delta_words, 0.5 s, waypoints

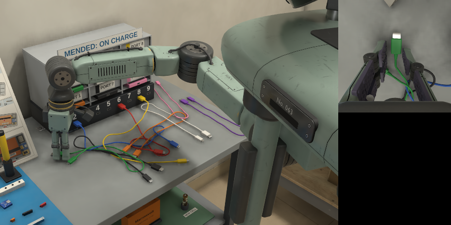R -285 714 957, -8 100 0, -1 0 100, 26. Base. Camera 737, 1 52 85, 100 -2 0

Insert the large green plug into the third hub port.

R right 0 tipaway 0 close 26 B500500500
